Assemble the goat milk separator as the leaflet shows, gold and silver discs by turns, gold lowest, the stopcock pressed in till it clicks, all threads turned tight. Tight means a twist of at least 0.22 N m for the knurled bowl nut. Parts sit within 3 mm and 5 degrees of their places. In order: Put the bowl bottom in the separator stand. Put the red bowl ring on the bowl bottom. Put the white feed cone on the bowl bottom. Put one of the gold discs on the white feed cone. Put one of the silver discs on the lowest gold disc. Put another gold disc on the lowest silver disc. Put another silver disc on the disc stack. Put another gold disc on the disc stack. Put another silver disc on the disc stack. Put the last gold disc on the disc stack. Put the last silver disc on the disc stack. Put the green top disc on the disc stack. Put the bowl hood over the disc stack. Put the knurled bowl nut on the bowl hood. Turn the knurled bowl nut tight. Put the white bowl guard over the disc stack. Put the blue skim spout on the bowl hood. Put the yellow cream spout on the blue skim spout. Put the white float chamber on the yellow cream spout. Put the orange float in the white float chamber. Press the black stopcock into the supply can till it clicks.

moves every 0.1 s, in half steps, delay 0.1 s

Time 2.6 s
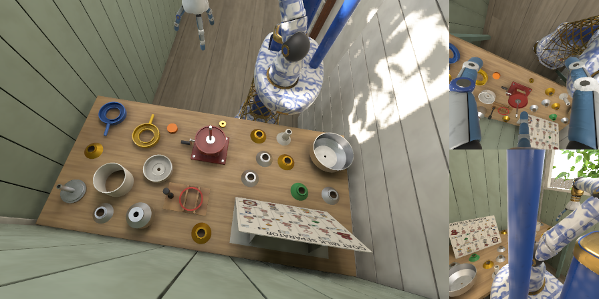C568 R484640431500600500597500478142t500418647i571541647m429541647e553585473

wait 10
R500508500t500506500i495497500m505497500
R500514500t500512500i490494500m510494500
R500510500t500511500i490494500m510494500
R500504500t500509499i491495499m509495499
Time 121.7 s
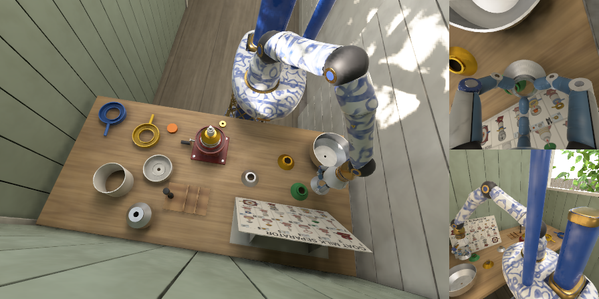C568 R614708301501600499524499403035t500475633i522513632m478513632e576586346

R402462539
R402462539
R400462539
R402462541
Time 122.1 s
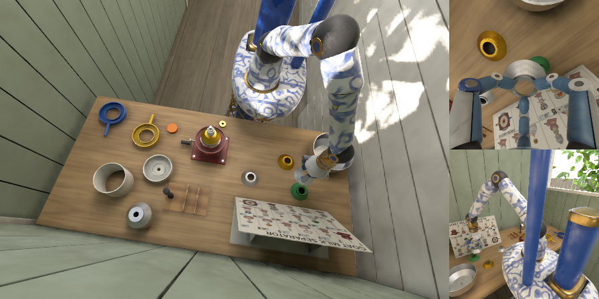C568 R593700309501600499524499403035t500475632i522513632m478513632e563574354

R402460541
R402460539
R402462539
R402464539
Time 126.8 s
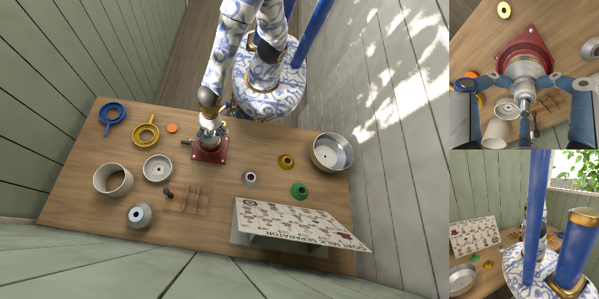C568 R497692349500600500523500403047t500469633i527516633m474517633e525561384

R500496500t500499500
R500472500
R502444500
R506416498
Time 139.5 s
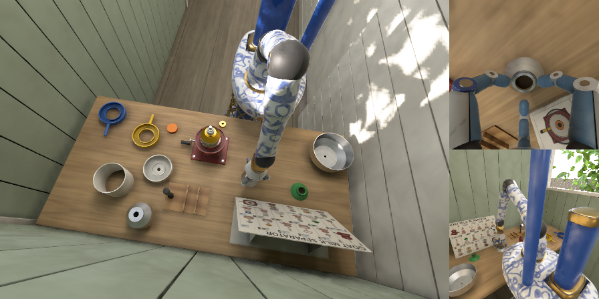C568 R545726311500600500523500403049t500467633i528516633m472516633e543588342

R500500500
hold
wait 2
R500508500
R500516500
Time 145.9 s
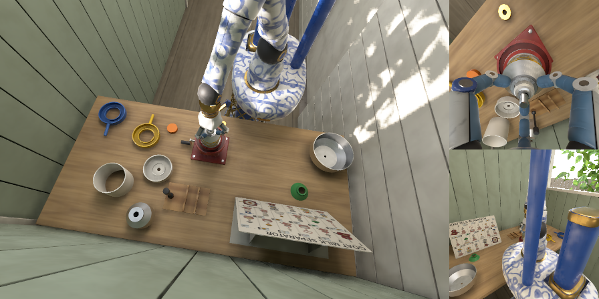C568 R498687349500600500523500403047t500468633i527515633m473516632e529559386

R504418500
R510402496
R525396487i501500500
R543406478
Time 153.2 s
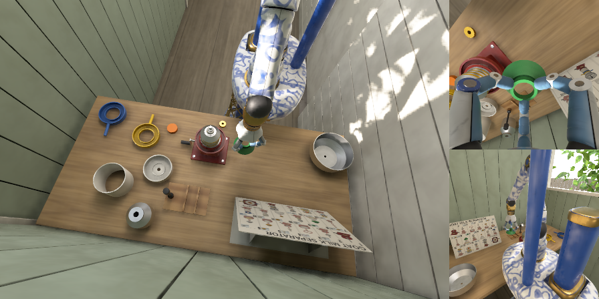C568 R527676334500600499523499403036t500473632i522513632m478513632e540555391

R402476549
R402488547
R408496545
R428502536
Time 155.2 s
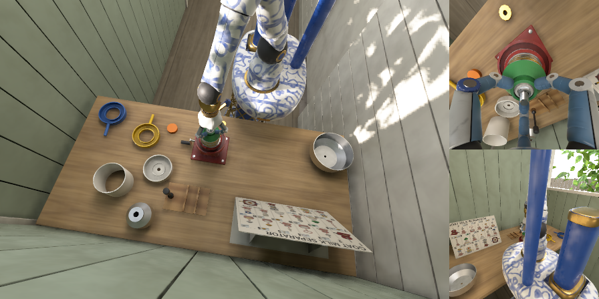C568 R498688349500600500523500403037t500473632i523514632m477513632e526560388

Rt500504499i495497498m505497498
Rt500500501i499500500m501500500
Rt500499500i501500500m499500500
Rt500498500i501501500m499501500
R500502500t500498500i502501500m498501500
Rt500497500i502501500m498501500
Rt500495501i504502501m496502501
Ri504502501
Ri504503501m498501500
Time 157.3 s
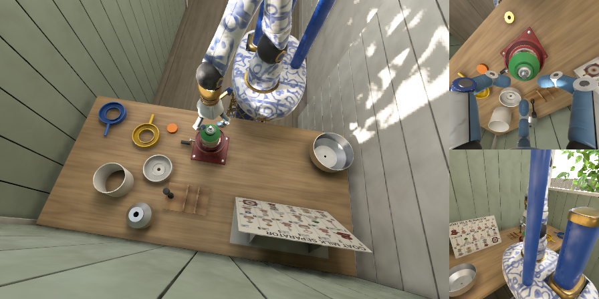C568 R498671349500600500523500403048t500468633i528516633m472516633e536555396

hold
B500497500
B501491500
B502484500
B502477500
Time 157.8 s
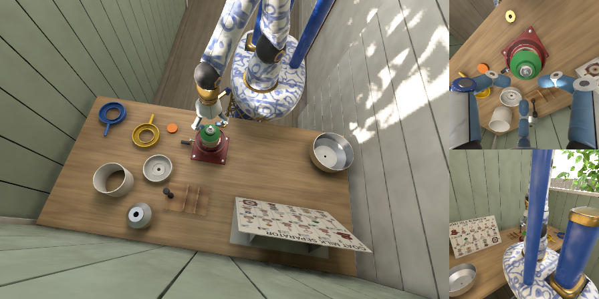C568 R494671349500600500523500403048t500468633i528516633m472516633e533555396

B503471500
B503465500
B504459499
B504454499
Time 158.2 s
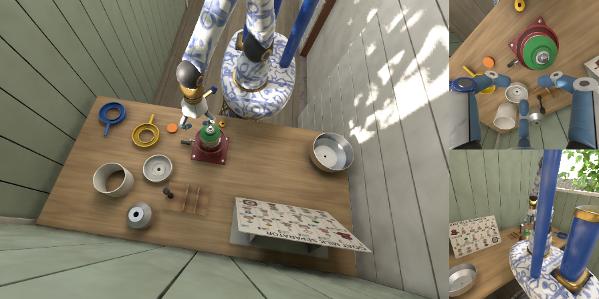C568 R480671350500600500523500403048t500468633i528516633m472516633e518555397

B505450500
B505446500
B505443499
B505441499
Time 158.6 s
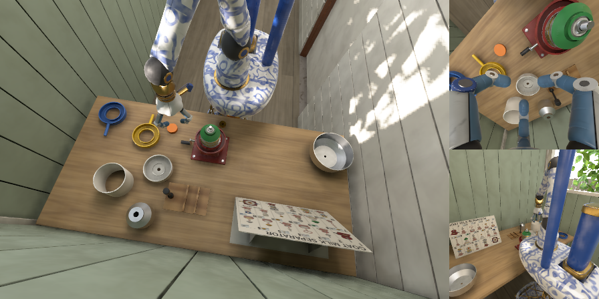C568 R457671352500600500523500403048t500468633i528516633m472516633e496555399

B506440500
B506439500
B505439499
B505440499
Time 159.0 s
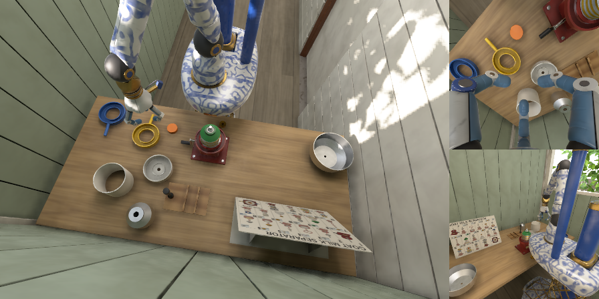C568 R431671354500600500523500403048t500468633i528516633m472516633e470555401

B505442500
B505445500
B505448500
B505452499
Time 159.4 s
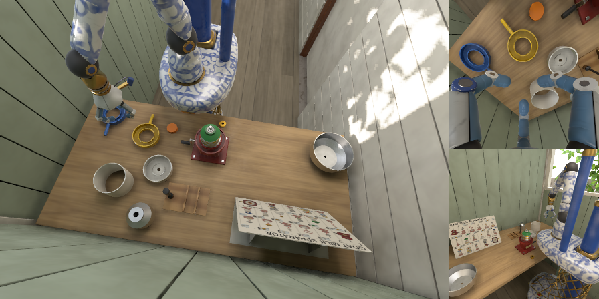C568 R408671356500600500523500403048t500468633i528516633m472516633e447555403

B504457499
B503463500
B503468500
B503474500
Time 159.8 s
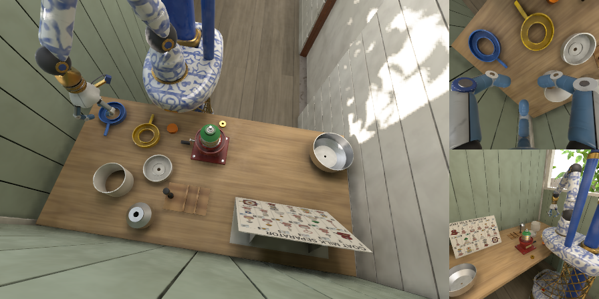C568 R392671358500600500523500403048t500468633i528516633m472516633e431555405

B502481500
B501488500
B500494500
hold
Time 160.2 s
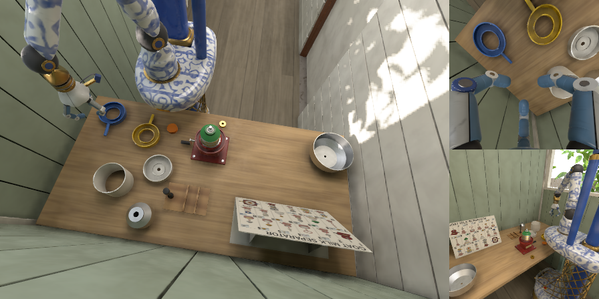C568 R386671358500600500523500403048t500468633i528516633m472516633e425555405

hold
hold
hold
R511506475t500497504i505502506m496503506
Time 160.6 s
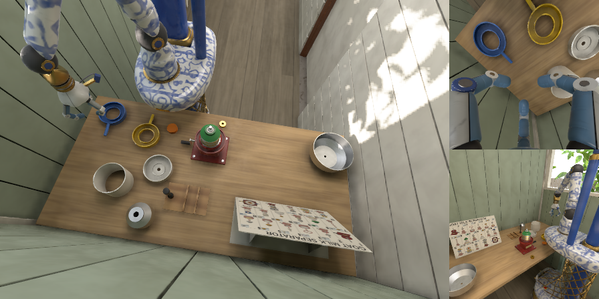C568 R386671358500600500523500403048t500468633i528516633m472516633e425555405

R524514449t500491511i510505513m491506513
R534522422t500484513i510506511m490506511
R542528408t500481509i515509507m485509507
R545530400t500482503i515509502m485509502
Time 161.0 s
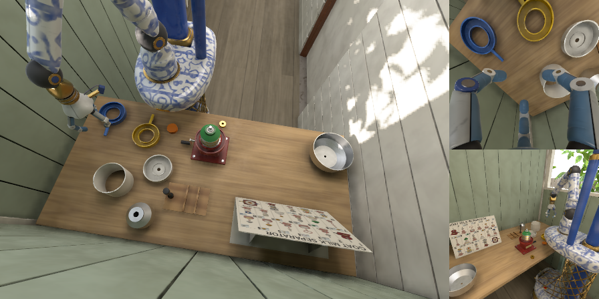C568 R392675344500600501523501403077t500453646i540523646m460523646e420558396

R547528398t500483500i517510501m483510501
R547528398t500486499i513508500m487508500
R545528400t500491500
R545530400i504502500m496502500
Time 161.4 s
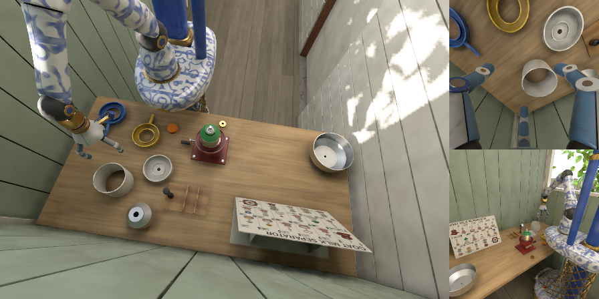C568 R402681322500600501523501403116t500434646i557533647m443533647e417565381

R545530398
R547530398
R547528398
R545528400
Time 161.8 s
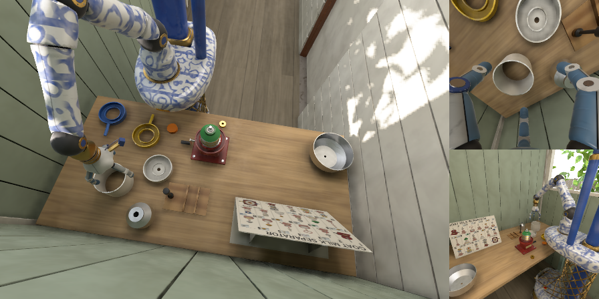C568 R412688301500600501523501403119t500433647i558534647m441534647e419576365

R543530398
R545530398
R545532400
R540544408
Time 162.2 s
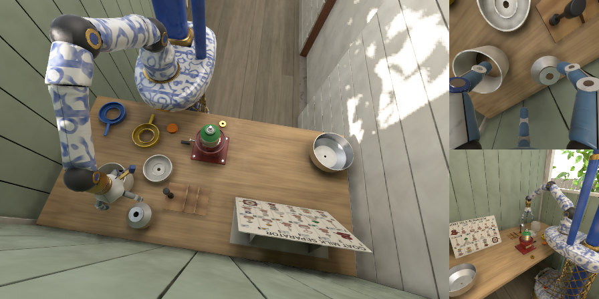C568 R421694280500600501523501403119t500433647i558534647m441534647e423592350

R534554422
R522554449
R509544476
R502526492
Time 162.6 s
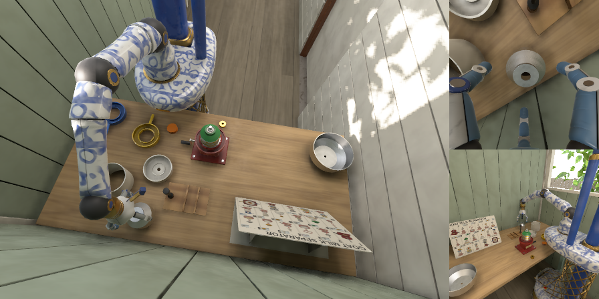C568 R426705268500600501523501403119t500433647i558534647m441534647e427608341

hold
hold
hold
hold
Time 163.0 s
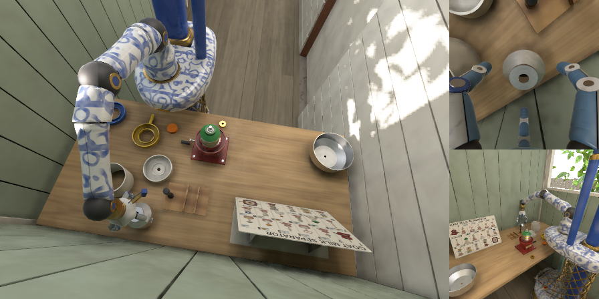C568 R426706268500600500523500403119t500433647i558534647m441534647e427608341

hold
R500516500
R502534502
R502554502
R500562502
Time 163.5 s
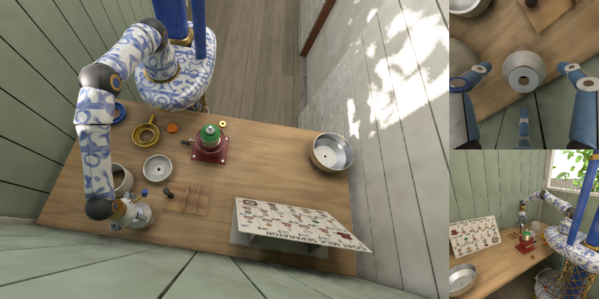C568 R426710268500600500523500403119t500433647i558534647m441534647e427612340

R500554500
R500538500
R500520500
hold
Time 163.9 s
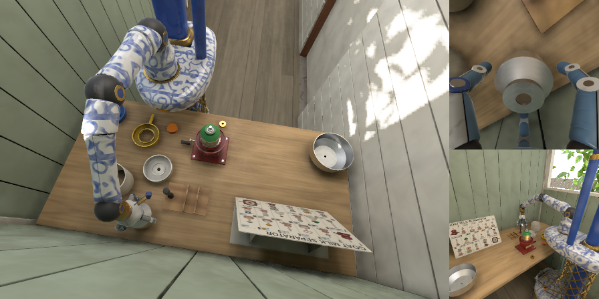C568 R426721268500600500523500403119t500433647i558534647m441534647e427618339

hold
hold
Rt500507500i495497500m505497500
Rt500512500i491495500m509495500
Rt500512500i490494500m510494500
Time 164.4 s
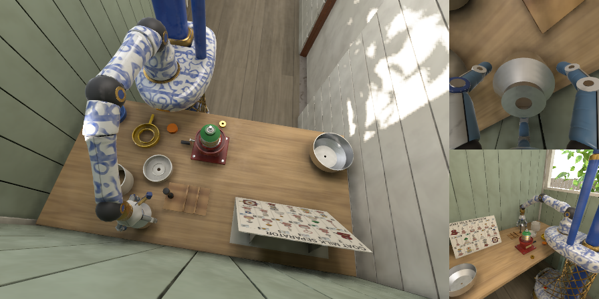C568 R426721268500600500523500403113t500436647i556533647m444533647e427618339

Ri490494500m510494500
Rt500493500i496498500m504498500
Rt500491500i501500500m504498500
Rt500501500i491495500m508495500
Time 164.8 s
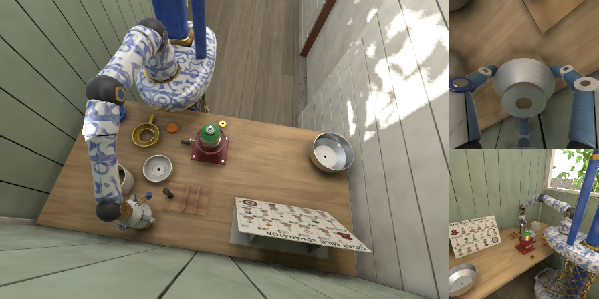C568 R426721268500600500523500403099t500440647i549528647m452528647e427618339

Rt500513500i482489498m518490498
Rt500521499i474485496m524486496
hold
hold
hold
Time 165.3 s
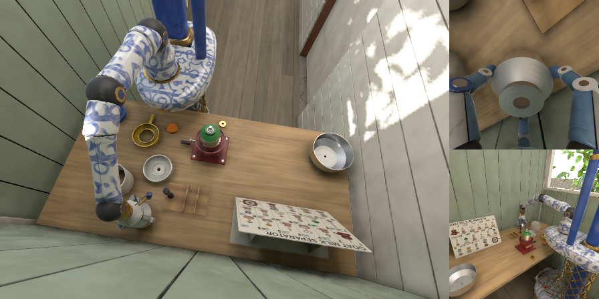C568 R426721268500600500523500403093t500441647i546526647m455525647e427618339

Rt500515500i478488497
Rm521489497
Rt500514500i479489497m520489497
R500486500i480489497
R500464502
R504434504
R508406510
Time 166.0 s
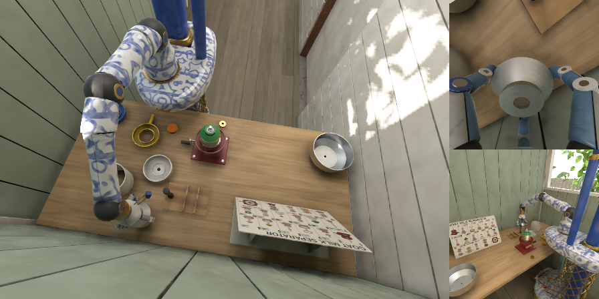C568 R427714268500600500523500403093t500441647i546526647m455525647e427612340

R517394521
R528396535
R542406548
R553418559e514414549
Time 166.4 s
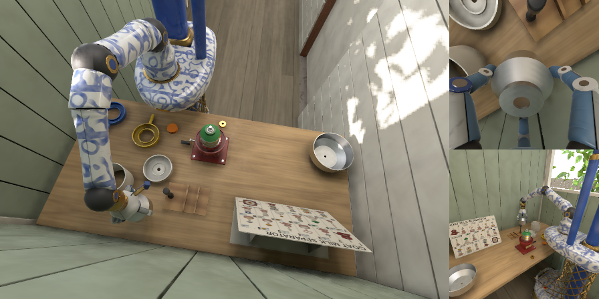C568 R432694275500600499523499403093t500441647i546526647m455525647e430594348

R561432569
R566446577
R570452579
R572454581
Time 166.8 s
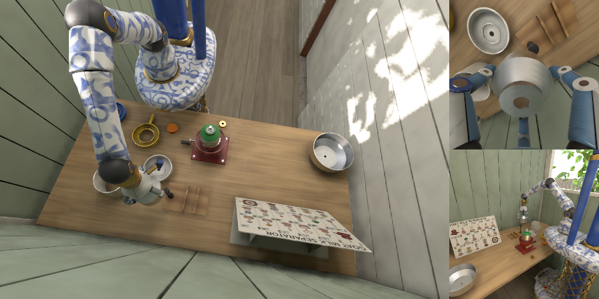C568 R446682290500600499523499403093t500441647i546526647m455525647e435577360

R570456581
R570456581
R570456581
R572456581
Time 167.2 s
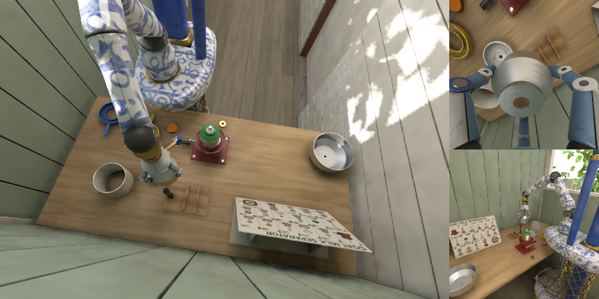C568 R460673307500600499523499403093t500441647i546526647m455525647e441566373

R572456583
R572460583
R572466583
R574476584
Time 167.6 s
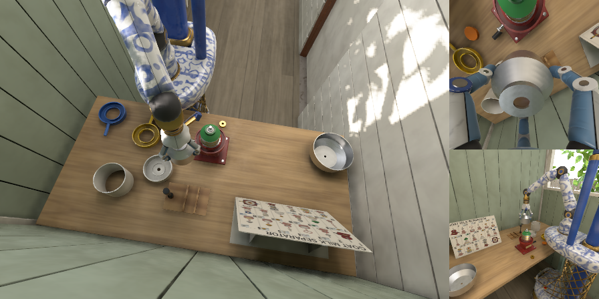C568 R475665324500600499523499403093t500441647i546526647m455525647e446558386

R574486584
R572494583
R562500571
R547500552
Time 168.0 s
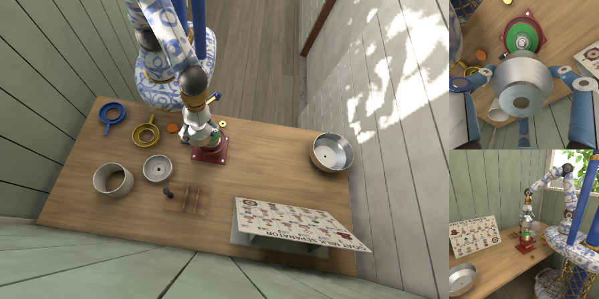C568 R490664341500600499523499403093t500441647i546526647m455525647e450555395

R528500531
hold
R502498502
hold
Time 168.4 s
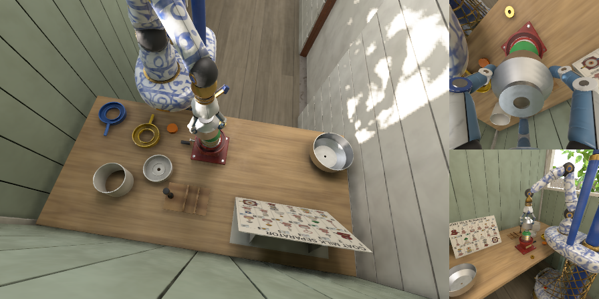C568 R494664345500600500523500403093t500441647i546526647m455525647e451555397

R500498500
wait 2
R517504511
R531516520
R525538517
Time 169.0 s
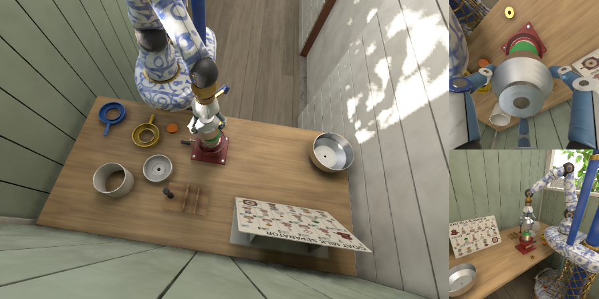C568 R496665346500600500523500403093t500441647i546526647m455525647e452556396

R508556508
R500566500
R500568500
R500568500
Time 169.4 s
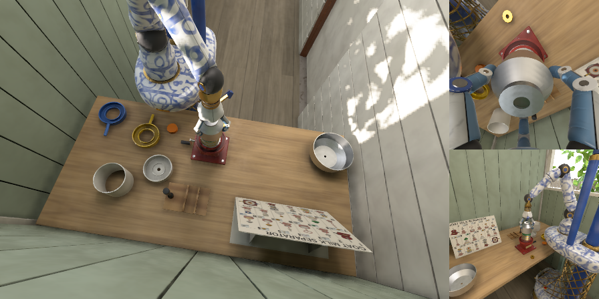C568 R498677347500600500523500403093t500441647i546526647m455525647e456559387

R500566500
R500558502
R500544500
R498522500
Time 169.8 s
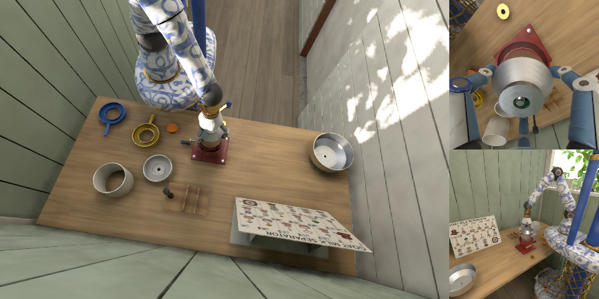C568 R498691348500600501523500403093t500441647i546526647m455525647e460564378

hold
R500502502t500513500i481489498m519490497
hold
hold
Rt500511501i483490499m517491499
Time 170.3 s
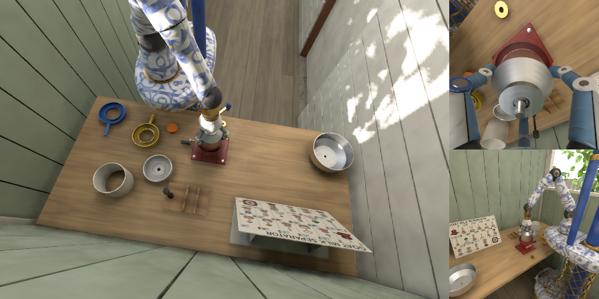C568 R498692347500600500523500403094t500441647i547526647m455525647e460564378

Rt500503502i493496502m507497502
Rt500490502i505503503m494504503
R500504500t500480500i520512501m479513501
Rt500480498i523514498m476515498
Ri518511497
Rt500495499i509505498
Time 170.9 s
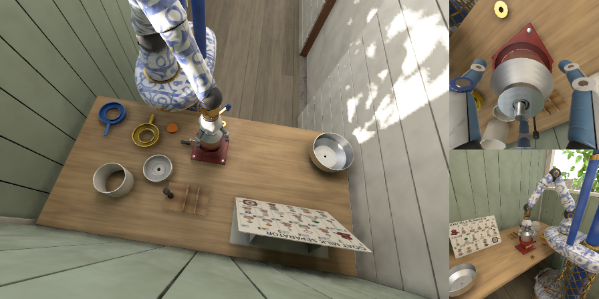C568 R498693348501600500523500403141t500420647i568539647m432539648e460565378

Rt500498500
Rm498501500
Rt500499500m499500500
R500486500t500509500i495497500m505496500
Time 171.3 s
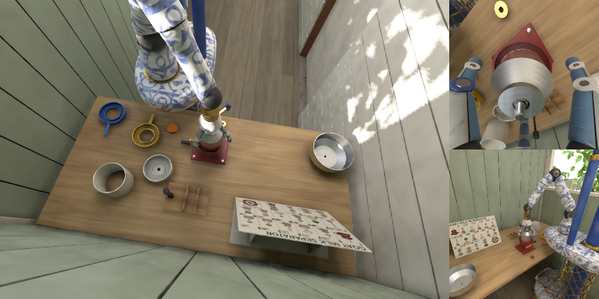C568 R498693348501600500523500403142t500418647i571541647m429541647e460565378

R500462500t500512500i490494500m511494500
R500436502t500511500i490495500m510494500
R500414502t500508499i491495499m509495499
R509416520t500506500i491495500m510494500
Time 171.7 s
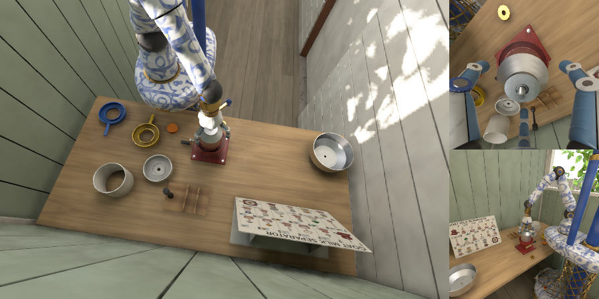C568 R498681348501600500523500403122t500431647i560535647m441534647e456560386

R523440553t500505500i491495500m510494500
R536472580t500505500i490494500m511494500
R541496592t500507500i491494500m510494500
R541516592t500507500i491494500m510494500
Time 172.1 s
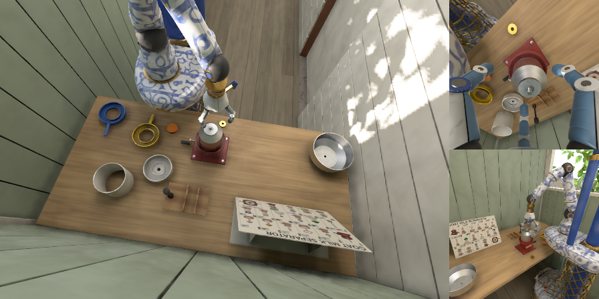C568 R504673362500600499523499403099t500438647i549528647m453527647e456555398

R538536588t500508500i490494500m510494500
R534556576t500508500i490494500m510494500
R527576563t500509500i490494500m510494500
R520590545500500500500t500509500i489494500m509495500
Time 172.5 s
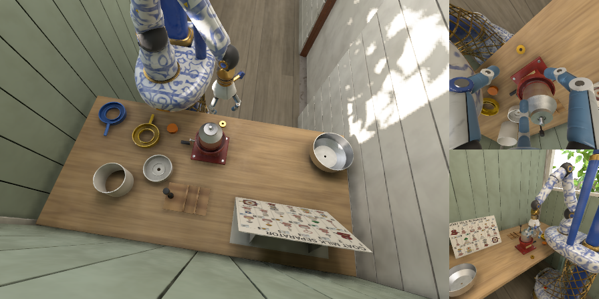C568 R512684378500600500523500403075t500448647i538521647m464520647e464558395

R511598527t500509500i495498500m505498500
R507604514t500512500i495497500m504498500
R502606504t500512500i497498500
R500604500t500504499i492496498m507496498
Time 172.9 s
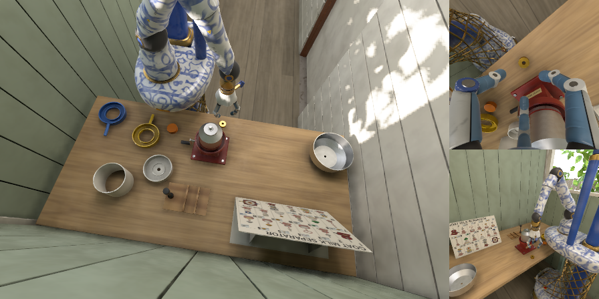C568 R513706382499600500523501403056t500462647i531517647m470517647e482568386

R498598498t500502500i498499500m501499500
R498582498t500503500
R500560496
R500536496
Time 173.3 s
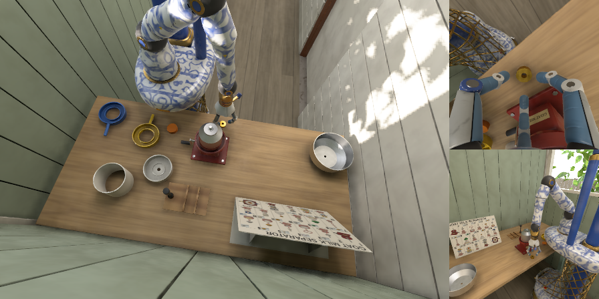C568 R513723382500600501523501403050t500466647i528516647m472516647e497581385

R500516498
hold
hold
hold
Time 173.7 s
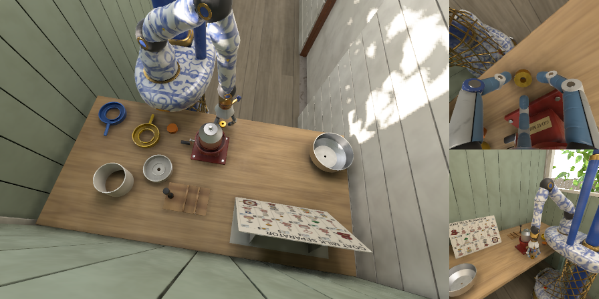C568 R513725382500600500523500403050t500467647i528516647m472516647e499583386

hold
R498510502
R496520502
R498524500
R498520500
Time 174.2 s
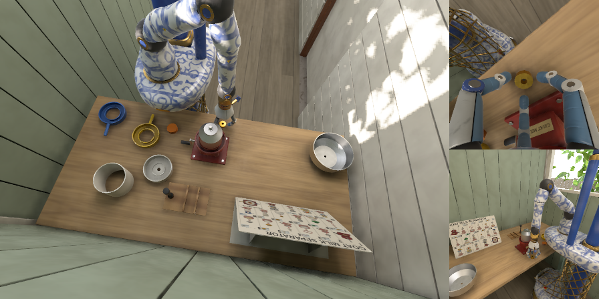C568 R513728382500600500523500403050t500467647i528516647m472516647e502585386

R500512500
hold
hold
hold
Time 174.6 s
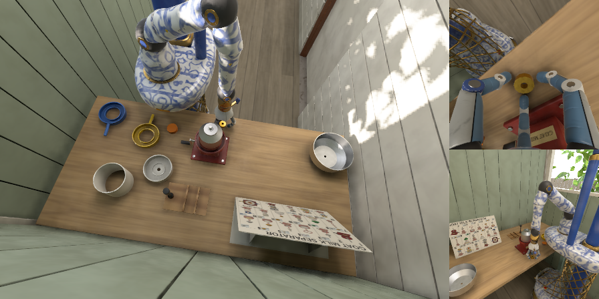C568 R513730383500600500523500403050t500467647i528516647m472516647e503587387

Rt500506500i494497500m505497500
Rt500512500i490494500m510494500
Rt500513500i489494500m511494500
Rt500506500i495497500m505497500
Rt500503498i495497497m504498498
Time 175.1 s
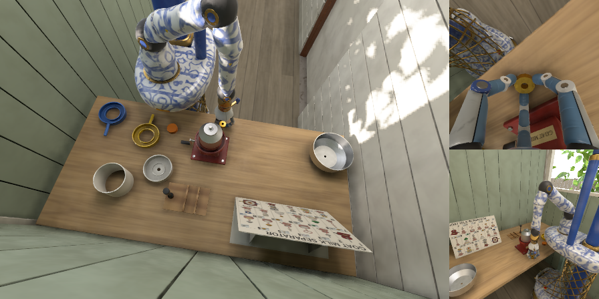C568 R513730383500600500523500403031t500477648i521512648m480512647e503587387

Rt500507496i489493494m509495495
Rt500511494i485491491m513492492
Rm513493493
Ri487491493m512494494
